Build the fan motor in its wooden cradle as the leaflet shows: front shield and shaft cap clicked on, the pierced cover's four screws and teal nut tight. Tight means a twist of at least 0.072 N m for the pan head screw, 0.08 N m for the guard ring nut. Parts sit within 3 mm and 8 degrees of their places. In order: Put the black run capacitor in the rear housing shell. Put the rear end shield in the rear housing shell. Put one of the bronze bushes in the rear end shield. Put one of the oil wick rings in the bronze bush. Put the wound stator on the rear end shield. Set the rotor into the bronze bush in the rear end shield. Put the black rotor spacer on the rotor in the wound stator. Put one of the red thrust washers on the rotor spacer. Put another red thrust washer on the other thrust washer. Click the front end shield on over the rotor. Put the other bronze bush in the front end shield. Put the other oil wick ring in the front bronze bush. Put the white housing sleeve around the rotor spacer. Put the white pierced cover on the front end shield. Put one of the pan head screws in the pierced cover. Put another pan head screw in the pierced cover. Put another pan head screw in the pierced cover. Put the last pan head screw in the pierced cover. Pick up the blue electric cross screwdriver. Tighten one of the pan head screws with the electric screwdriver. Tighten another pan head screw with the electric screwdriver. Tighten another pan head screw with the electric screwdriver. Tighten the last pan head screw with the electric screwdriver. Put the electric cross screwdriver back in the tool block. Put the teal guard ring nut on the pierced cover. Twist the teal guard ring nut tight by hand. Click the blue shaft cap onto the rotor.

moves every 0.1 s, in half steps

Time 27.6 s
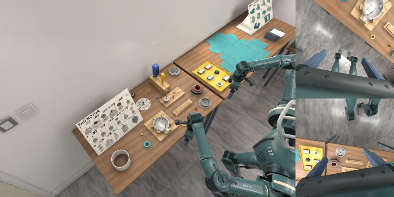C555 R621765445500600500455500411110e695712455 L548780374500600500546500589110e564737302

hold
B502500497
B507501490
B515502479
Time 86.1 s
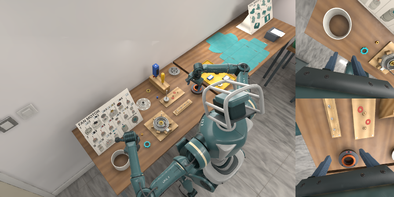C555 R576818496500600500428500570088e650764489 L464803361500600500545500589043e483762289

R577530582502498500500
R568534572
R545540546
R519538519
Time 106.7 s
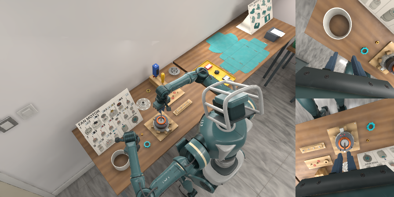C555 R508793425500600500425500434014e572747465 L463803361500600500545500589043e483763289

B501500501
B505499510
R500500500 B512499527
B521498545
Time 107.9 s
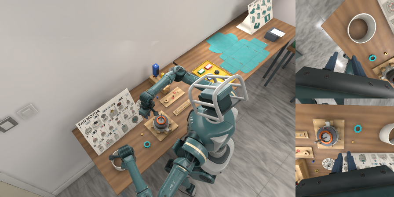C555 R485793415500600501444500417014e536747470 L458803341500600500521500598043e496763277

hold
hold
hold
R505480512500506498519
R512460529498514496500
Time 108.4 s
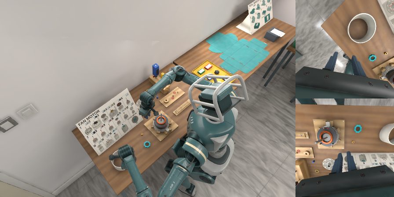C555 R485792415501600501443501418015e536747470 L458803341500600500521500598043e495763277

R522452563496524496500
R531458590494530494500
R536466610492538492500e563480579
R536478614489542491500e570478576
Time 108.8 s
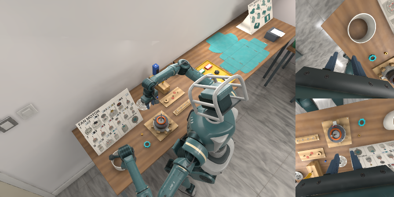C555 R491783433504600496427500432033e546743483 L458803341500600500521500598043e495763277

R539486616489546491500
R539492616487548491500
R537498616488550493500
R537502616486552495500
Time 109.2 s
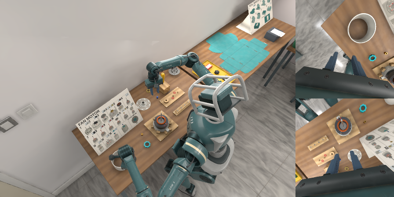C555 R499781457506599485408500462033e562744498 L458803341500600500521500598043e495763277

R536508614486554495500
R535510616484556497500
R533516616484556499500
R532520614484556499500e576518530
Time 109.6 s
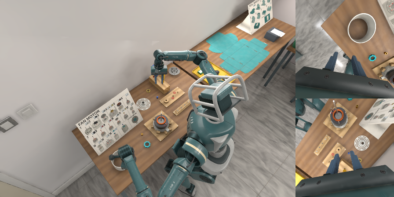C555 R506783482499596472400500501033e579749508 L458803341500600500521500598043e495763277

R531526614484556501500
R528530613486556505500
R529538615486556505500
R529542615486554507500
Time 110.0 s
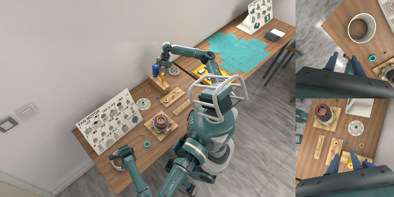C555 R512789506484592464409500541033e594755512 L458803341500600500521500598043e495764277

R526550609488550507500
R526558605490550509500
R524570599490548509500
R521582593491546511500
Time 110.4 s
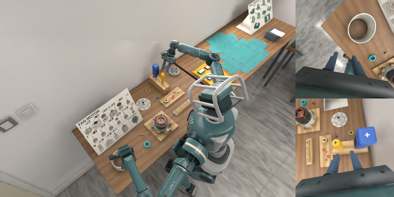C555 R518802528466588466430501571033e604761513 L458803341500600500521500598043e495763277

R516596577493542510500
R513604559494538508500
R506606538496530506500
R501602520498522506500
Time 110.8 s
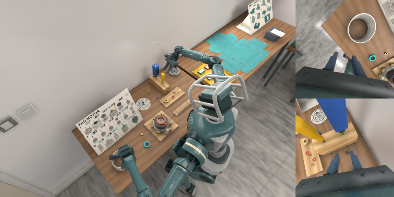C555 R521823541452583473452501587033e609769512 L458803341500600500521500598043e495763277

R500580508
R500552502
R500524500
hold
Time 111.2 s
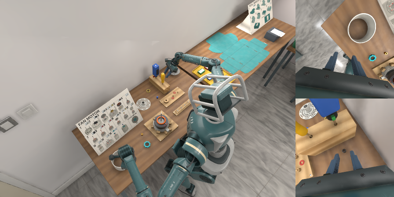C555 R521835542450583475455500590033e608774512 L458803341500600500521500598043e495763277

R500502500
hold
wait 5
R489516491500502500500
R481532483
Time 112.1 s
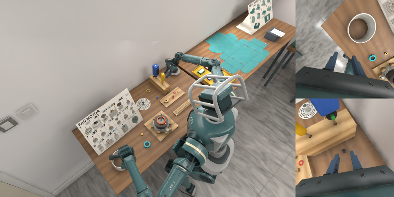C555 R520837541449583475456500590033e608774512 L458803341500600500521500598043e495763277

R475540481
R477534487
R485526491
R494514496
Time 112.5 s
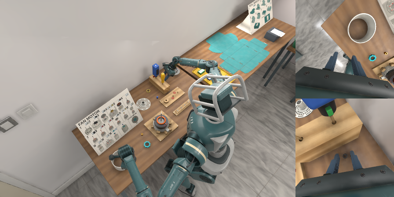C555 R516844538450583475456500590033e604778511 L458803341500600500521500598043e495763277

hold
hold
R500500500502500498467
hold
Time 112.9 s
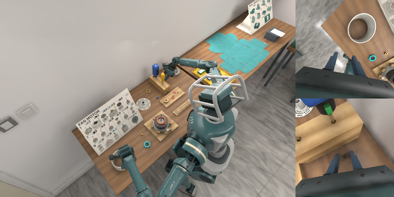C555 R516845538450583475456500590032e604778511 L458803341500600500521500598043e495763277

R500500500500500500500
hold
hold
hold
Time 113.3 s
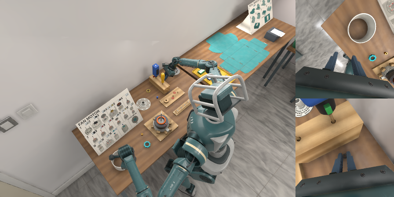C555 R516845538450583475456500590013e604778511 L458803341500600500521500598043e495763277

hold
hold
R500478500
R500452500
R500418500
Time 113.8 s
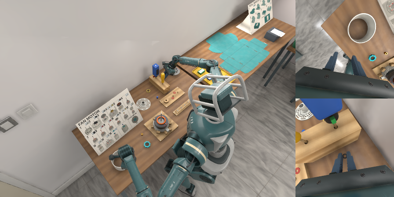C555 R516838538450583476456500590014e605776512 L458803341500600500521500598043e495763277

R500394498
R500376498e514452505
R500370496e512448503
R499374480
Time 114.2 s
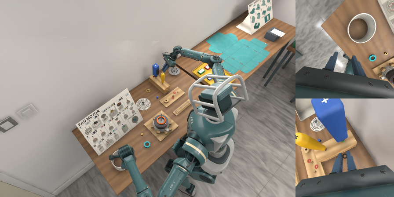C555 R515812538450583476456500590013e608766513 L458803341500600500521500598043e495763277

R498380458498498500500
R498398426
R496418400
R495440382
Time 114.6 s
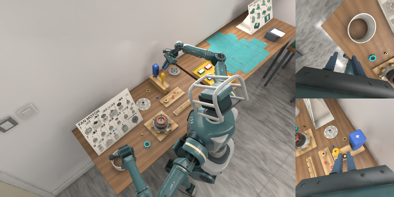C555 R515792521450583476456500590013e613760512 L458803341500600500521500598043e495764277

R493452376
R493462372
R493470368
R492478366e488482501
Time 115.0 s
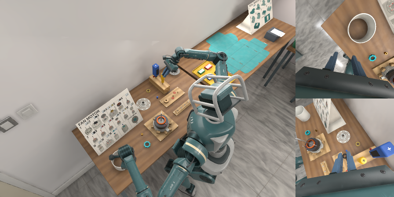C555 R513784494450583476456499590013e615758512 L458803341500600500521500598043e495764277

R492484366
R494490366
R494496366498498498500
R492500366
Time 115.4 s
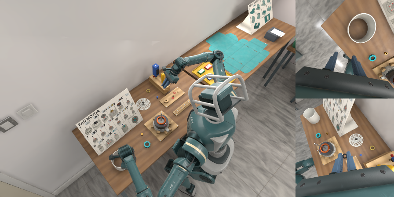C555 R512782466450583476456500590013e607754512 L458803341500600500521500598043e495763277

R492504366e426470494
R495510368
R495518370
R495532380
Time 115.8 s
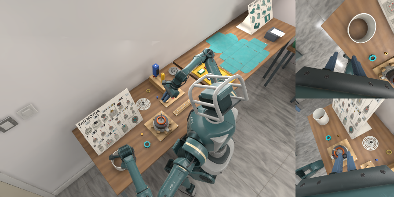C555 R511785438450583475455500590013e589748510 L458803341500600500521500598043e495763277

R494544398
R497546438
R501542474
R502526496
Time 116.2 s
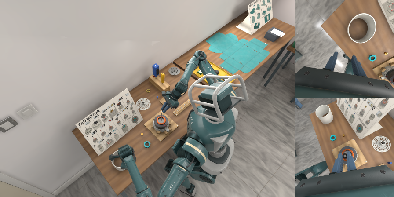C555 R510794426450583475455500590013e575749506 L458803341500600500521500598043e495763277

R500512500
hold
hold
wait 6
R496500498
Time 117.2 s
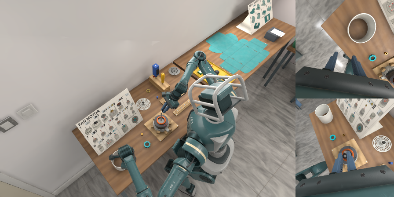C555 R510795426450583475455500590013e575750506 L458803341500600500521500598043e495763277

R492502498502500500500
R490504497e490492495
R492504496
R492504496500500498500
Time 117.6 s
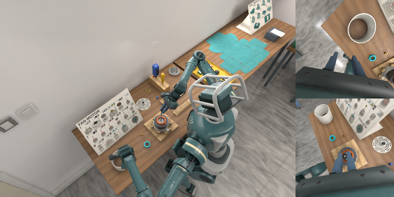C555 R509795426450583476455500590013e573749505 L458803341500600500521500598043e495763277

R492504496
R492506496
R496508498502500500500
R498510500
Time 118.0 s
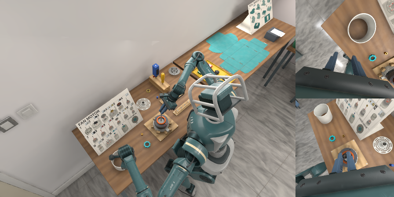C555 R507796425451584476455500590013e571749505 L458803341500600500521500598043e495763277

R500512500
R500512500
R500510500
R500506500
